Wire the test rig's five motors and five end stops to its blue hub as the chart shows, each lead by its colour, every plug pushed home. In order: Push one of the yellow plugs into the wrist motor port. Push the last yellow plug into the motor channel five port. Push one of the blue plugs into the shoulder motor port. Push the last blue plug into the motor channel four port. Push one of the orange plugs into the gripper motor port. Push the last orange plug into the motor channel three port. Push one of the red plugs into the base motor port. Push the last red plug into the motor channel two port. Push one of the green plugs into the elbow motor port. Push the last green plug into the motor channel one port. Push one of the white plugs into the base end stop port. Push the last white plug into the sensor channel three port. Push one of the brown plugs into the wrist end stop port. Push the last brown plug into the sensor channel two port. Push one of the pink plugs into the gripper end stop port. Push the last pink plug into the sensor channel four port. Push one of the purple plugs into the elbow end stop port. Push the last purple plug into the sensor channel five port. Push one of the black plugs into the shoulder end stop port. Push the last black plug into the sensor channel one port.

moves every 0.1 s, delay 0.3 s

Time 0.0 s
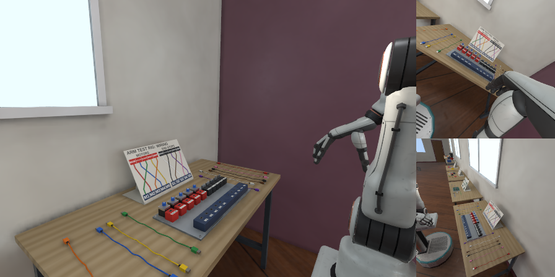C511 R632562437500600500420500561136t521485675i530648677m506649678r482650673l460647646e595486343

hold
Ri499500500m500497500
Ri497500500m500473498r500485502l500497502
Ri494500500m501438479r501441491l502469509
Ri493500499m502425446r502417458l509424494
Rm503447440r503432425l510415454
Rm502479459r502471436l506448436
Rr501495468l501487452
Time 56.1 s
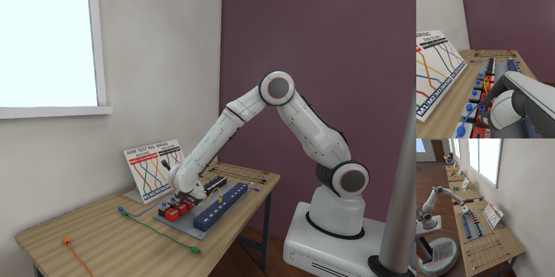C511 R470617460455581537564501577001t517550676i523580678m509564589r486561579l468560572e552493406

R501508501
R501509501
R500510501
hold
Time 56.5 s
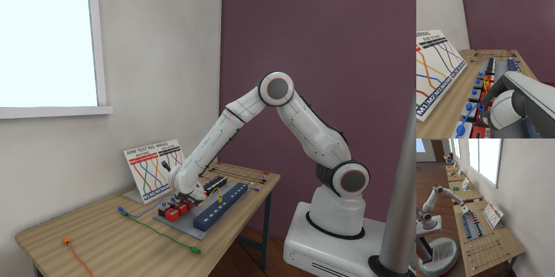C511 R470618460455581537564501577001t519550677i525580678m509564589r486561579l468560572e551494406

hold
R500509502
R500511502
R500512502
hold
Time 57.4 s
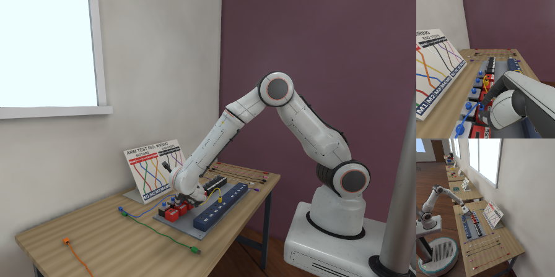C511 R471619460454581537564501577000t520551676i525581679m509564589r486561579l468560572e551494406

R500503502t499500500i500499500
R500500502t500499500i500501500
R500498502t500498500i500501500
R500497501t500498500i500501500
R501494500t501498500i500502500
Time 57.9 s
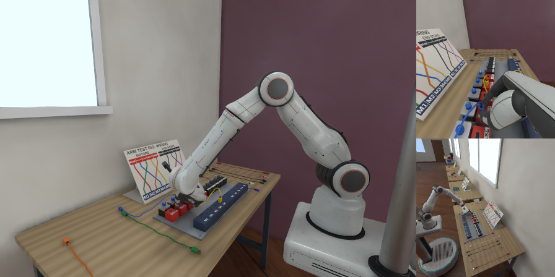C511 R471619460455581536564501577001t520550676i525582679m509564589r486561579l468560572e551494406

R505484497t501495500i498506499m500497504r500498505l501498505
R510472494t501497500i498505499m500499505l500498504
R512459492t501499500i498503500m500499511r500498510l501497508
R508454492501498499500m500501507r500498507l501500505
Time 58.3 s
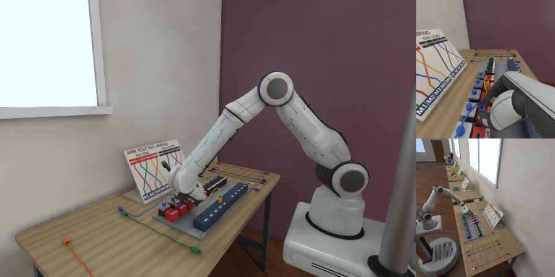C511 R470619460455582537564501577005t520548677i525584679m509564589r486561579l468560572e552493406

R489464493506486494500i499499500m500500504r500500505l500501504
R469479493511472489500m500500503r500500503l500500502
R456489492514464486500m500500503r500500503l500500502
R453492491515461486500m500500503
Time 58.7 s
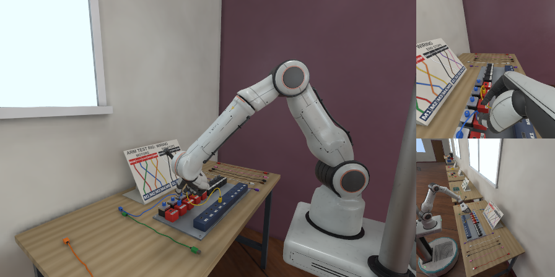C511 R474602457455581536563500578009t521545677i523589679m509562599r486558589l469557580e563485404

R454493490515461486500m500500503r500499502l501499502
R458493491514463488500l501499501
R467494493511470491500m500500502l501499501
R479496495508479495500l501499501
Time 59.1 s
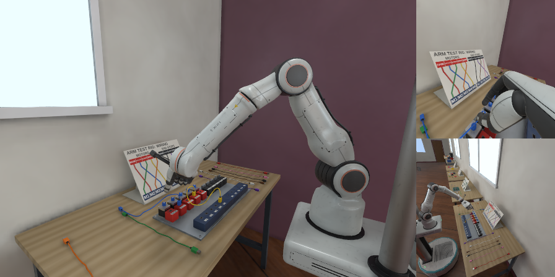C511 R457596453456585529516476596009t521545677i522588679m509562602r486558593l469557582e562485403

R490497498504489499500
hold
R501499500
hold
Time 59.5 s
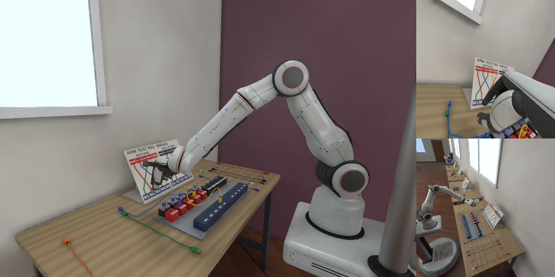C511 R442595451460588525470462588009t521545677i522588679m509562605r486557594l470556584e561486405

B501499500
R502499500500500500500 B506494500
B515484500
B525472500
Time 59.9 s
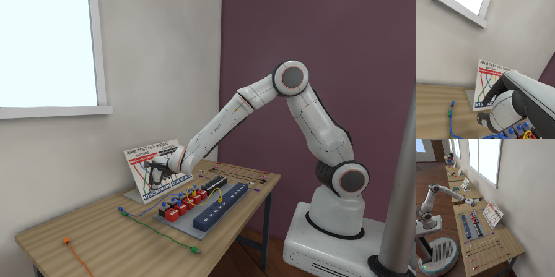C511 R441594450459588524468461586009t521545677i522588679m509562605r486557594l470555584e561486405

R500500504 B533464499
B537459499
B537460499
B534463500
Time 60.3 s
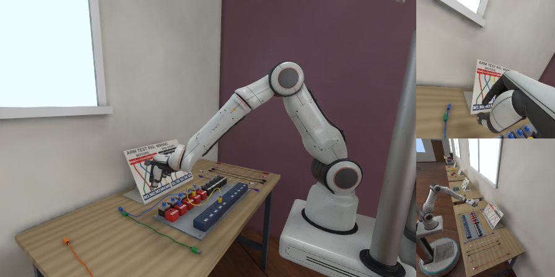C511 R439594458459588525468461586009t521545677i522588679m509562605r486557594l470555584e560486414

B528470500
B519479499
B509490499
hold
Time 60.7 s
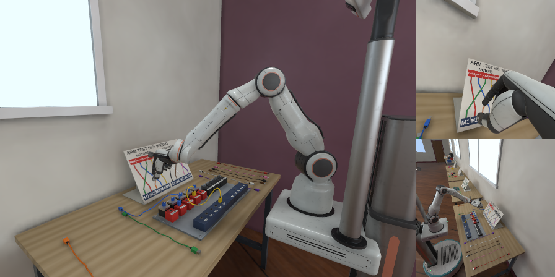C511 R435594480459588524468461586009t521545677i522588679m509562605r486557594l470555584e555486437

hold
hold
hold
hold
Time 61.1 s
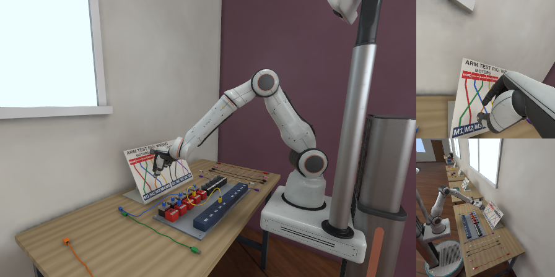C511 R433594490459588524468461586009t521545677i522588679m509562605r486557594l470555584e554486445

hold
hold
R500487494505493498500
R497474487510484496500
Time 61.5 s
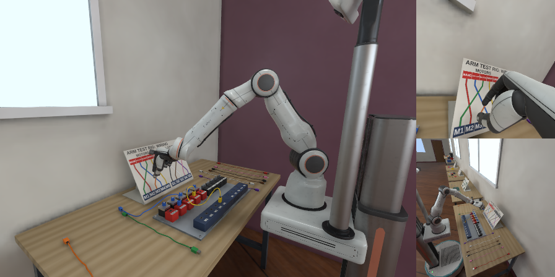C511 R433594490459588524468461586009t521545677i522588679m509562605r486557594l470555584e554486444

R492463479517476493500
R487464476522470490500
R480474476525467488500
R473487479528467487500
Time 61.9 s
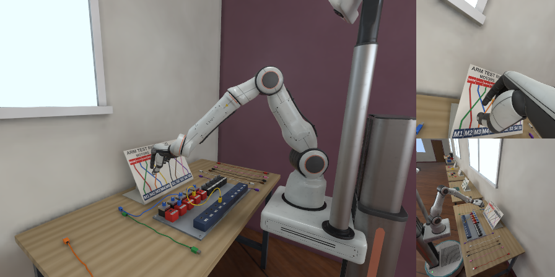C511 R432589487459587526457456579009t521545677i522588679m509562605r486557594l470555584e557484444

R463502483530468487500
R454513488531469487500
R447526494530472488500
R444536498529474489500
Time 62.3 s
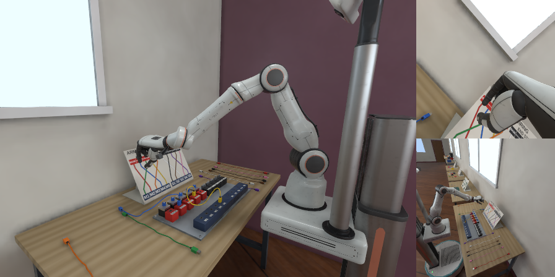C511 R421578477462582542417449523009t521545677i522588679m509562605r486557594l470555584e561481444

R447544501526477491500
R454545503522481493500
R466537503516486496500
R477525502511490498500
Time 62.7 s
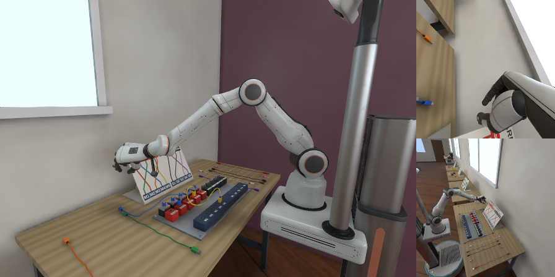C511 R400588476459570559409469473009t521545677i522588679m509562605r486557594l470555584e543494446

R488511501505494500500
hold
hold
hold
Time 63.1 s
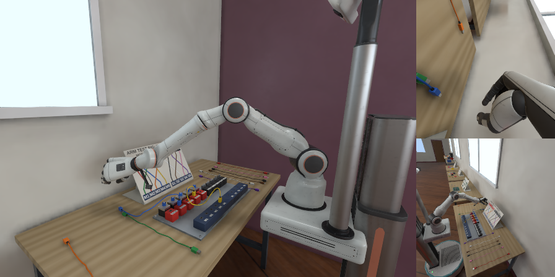C511 R383604479453557567415491448009t521545677i522588679m509562605r486557594l470555584e529511449

R512513492499498501500
R524528482
R534542474500497500500
R536546471500496500500
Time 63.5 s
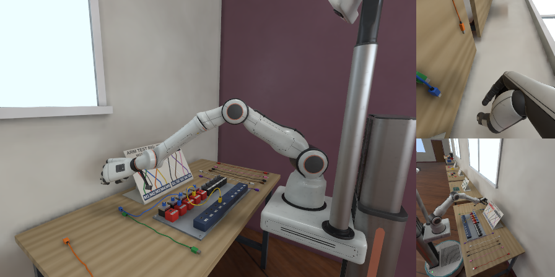C511 R383604479451557566416490447009t521545677i522588679m509562605r486557594l470555584e528512449

R530544478
R520538485
R510529493
R505520498
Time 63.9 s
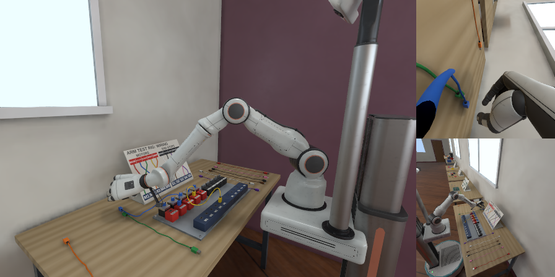C511 R394620468448557563419489443009t521545677i522588679m509562605r486557594l470555584e528512446

R502509500500500500500
Rt505499501
Rt507499501
Rt508499501
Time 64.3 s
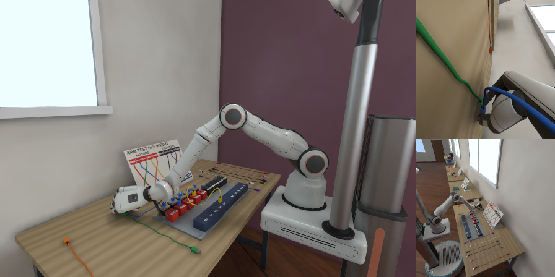C511 R399633464447557563419489443008t517546676i522588679m509562605r486557594l470555584e525517444

Rt507503501i500496500
Rt506505501i500494500
Rt506506500i501493499
Rt506508500i501492500
Rt505508499
